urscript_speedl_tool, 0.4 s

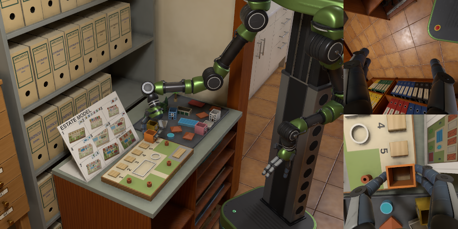R -106 1239 1846, -21 92 -33, -86 -1 50, 51, tips 0 -34 145, 12 34 146, -12 34 146. L 496 1267 1543, -37 90 -23, 78 43 46, 126, tips 0 75 145, 12 -74 147, -12 -74 147. Base. Camera 2095, 0 52 85, 100 0 0

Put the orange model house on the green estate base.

speedl(in_tool([0.002, 0.000, -0.004, 0.00, 0.00, 0.00]), a=5) # right
rq_move(148) # right
set_thumb([0.000, -0.035, 0.006]) # right
set_index([0.000, 0.033, 0.005]) # right
set_middle([0.000, 0.033, 0.005]) # right
speedl(in_tool([0.000, 0.000, 0.000, 0.00, 0.00, 0.00]), a=5) # left
rq_move(0) # left
set_thumb([0.000, 0.000, 0.000]) # left
set_index([0.000, 0.000, 0.000]) # left
set_middle([0.000, 0.000, 0.000]) # left
set_base([0.000, 0.000, 0.000])
